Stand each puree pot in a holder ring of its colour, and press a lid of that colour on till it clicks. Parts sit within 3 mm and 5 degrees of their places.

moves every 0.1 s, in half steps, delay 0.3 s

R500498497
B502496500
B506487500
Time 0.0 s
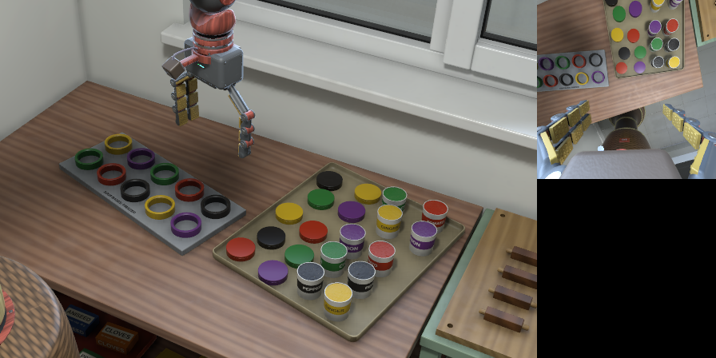C537 R481699536501600500571500430132e414576475

R502496496 B513474500
B519461500
B524450499
B527443499
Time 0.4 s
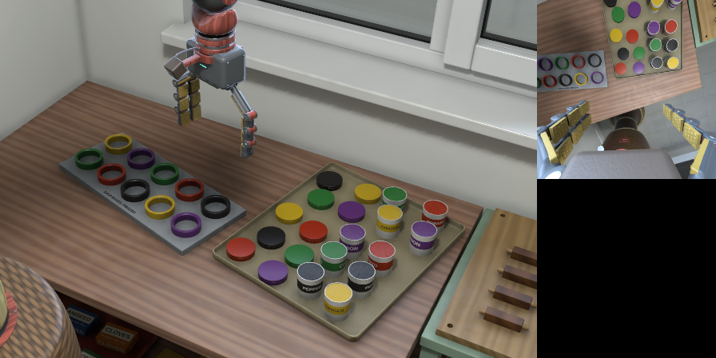C537 R483698535501600500571499430132e416576475

B529440499
B528442500
B526447500
B522455500
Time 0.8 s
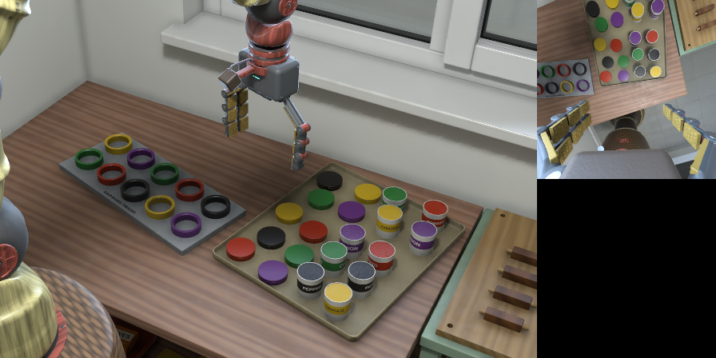C537 R506699527500600500571500429132e435576468

B517465499
B510479500
hold
hold
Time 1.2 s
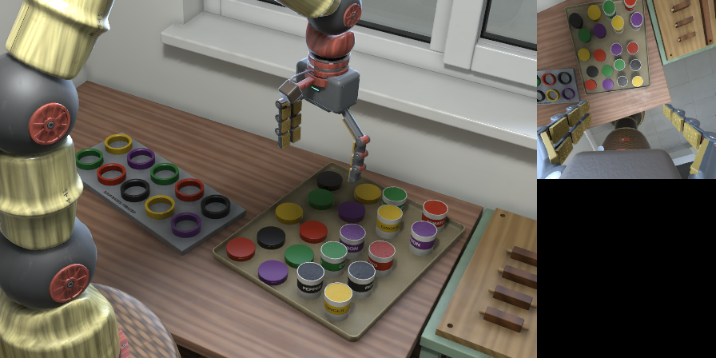C537 R527699519500600501571500429132e457576460

hold
hold
hold
hold
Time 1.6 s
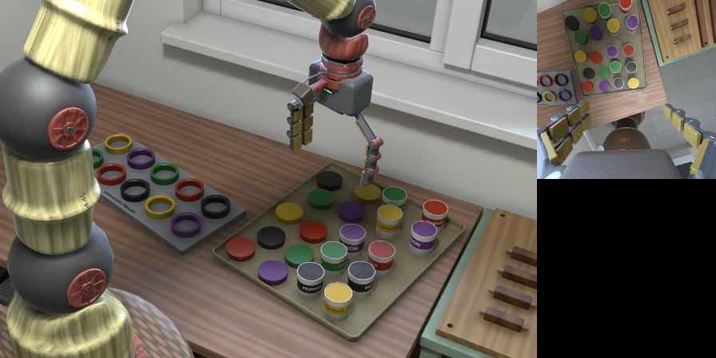C537 R529698519501600500571500430132e462576457

hold
hold
hold
hold
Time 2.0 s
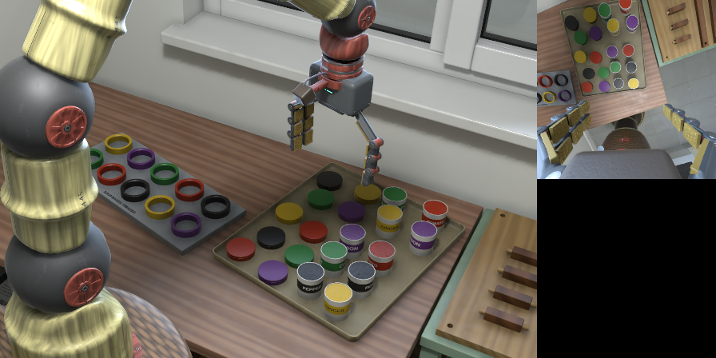C537 R530699519500600500571500429132e463576458

R512508506500500500460
R527520517500500500460
R546536532500500500460
R559548545
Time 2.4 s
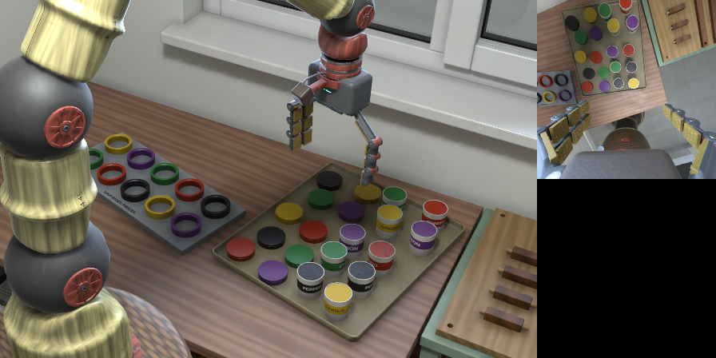C537 R530699519501600500571500429132e463576458

R568558550
R572562555502500499460
R575560555502500499460
R575560555502500499460
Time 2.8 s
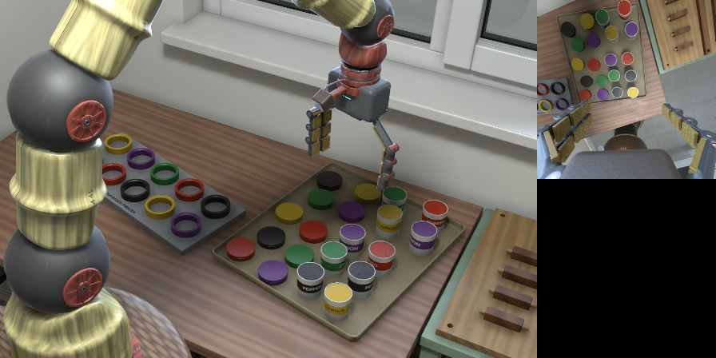C537 R538705525500600500571500429129e472581466

R575562555502500499460
R573564556503500497466
R573566556
R572568555
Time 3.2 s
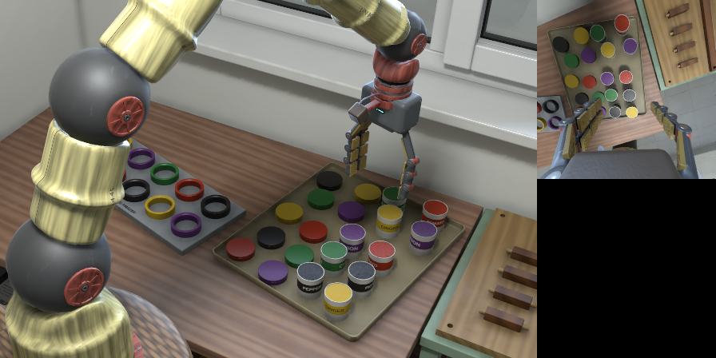C537 R555720537499600499571500429091e487593478

R571572553
R567574549
R555574540
R543568532502500499500
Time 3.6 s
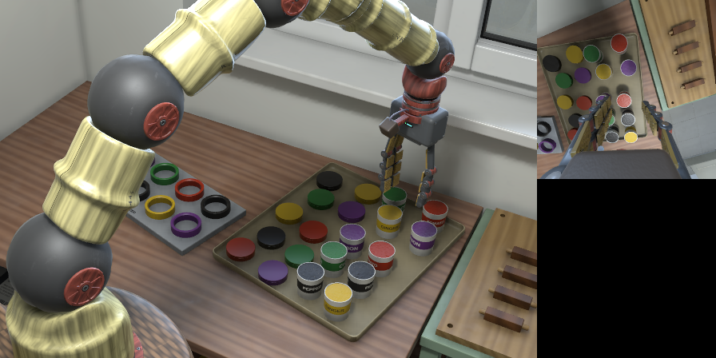C537 R570734549499600500571500429062e500608489

R526556520
R515544509
R504526502
R500512500
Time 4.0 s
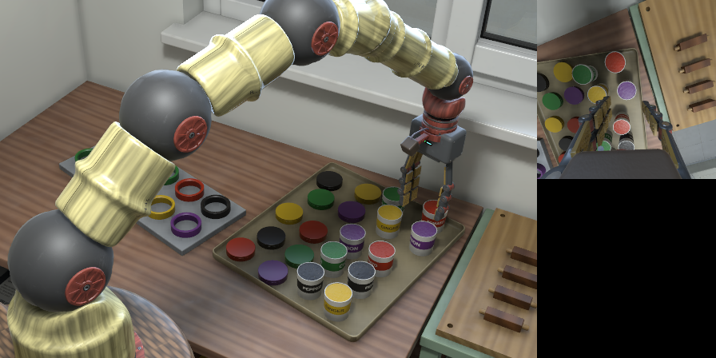C537 R581749557499600500571500429062e510626497

R499502498
hold
hold
hold
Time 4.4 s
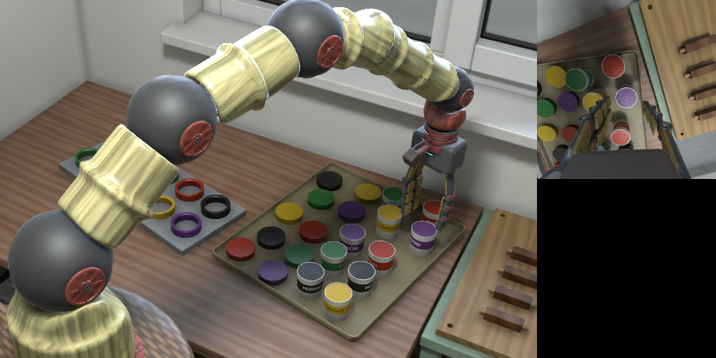C537 R582754558500600500571500429062e513632498

hold
hold
R497494497
R496494495
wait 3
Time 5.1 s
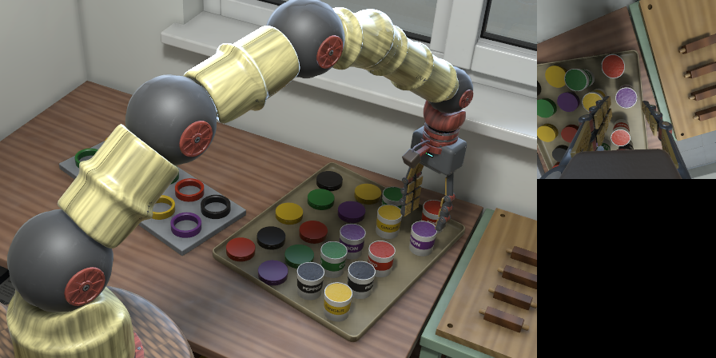C537 R582754558500600500571500429062e513632498

R504500502
R507504505
R504512505
R501520502
R499532498
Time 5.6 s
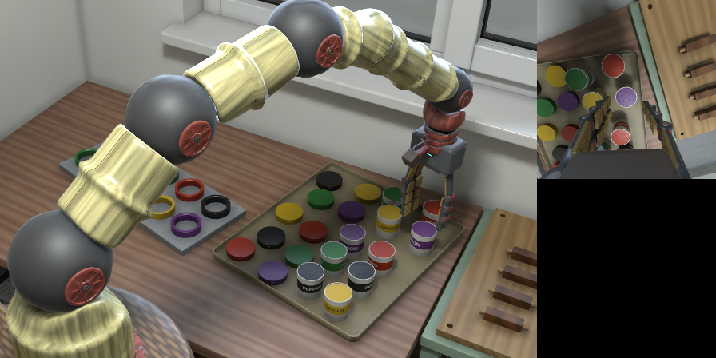C537 R582754558500600500571500429062e513632498

R497542497
R497540497
R499528498
R499514498
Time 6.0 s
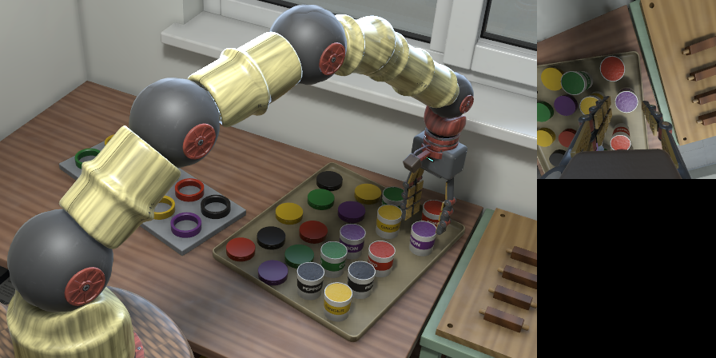C537 R583759559500600500571500429062e514636499

hold
hold
hold
hold
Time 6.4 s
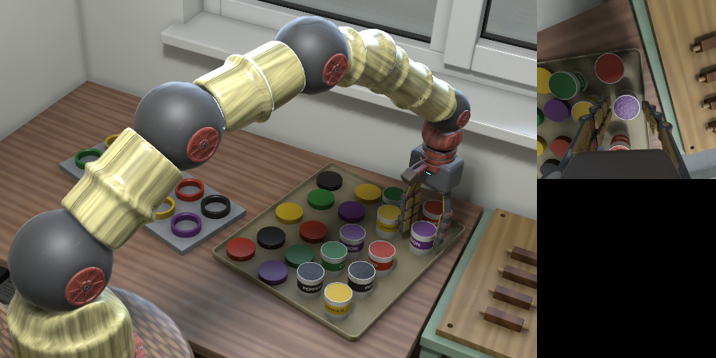C537 R583766559500600500571500429062e515640501

R500496497500500500485
hold
hold
R497496497
hold
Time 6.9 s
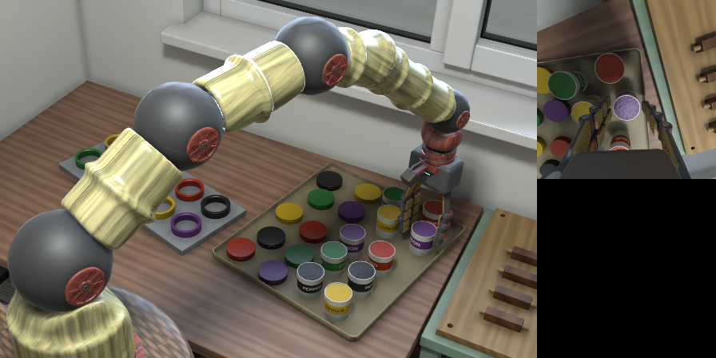C537 R583766559500600500571500429062e515640501

hold
hold
hold
R499486498500500500497
